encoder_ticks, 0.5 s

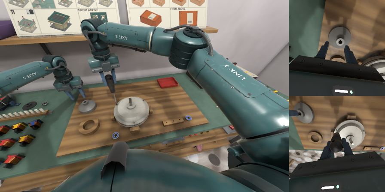R joints 102 -4 -92 57 -78 94 -136, 516 61 242, 0 0 -100, 27 -96 0, 33. L joints 87 37 -91 65 -91 86 -146, 584 273 120, 1 0 -100, 9 -100 0, 50. Torso joints 386. Base. Camera 109 -18 517, 70 -16 -70, -22 -98 0
3209,2007,997,2692,1159,3116,505,33,3039,2468,1010,2792,1013,3023,383,50,386,0,0,2048

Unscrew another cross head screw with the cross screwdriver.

3224,2006,992,2688,1175,3120,769,24,3038,2467,1010,2791,1013,3023,383,50,386,0,0,2048
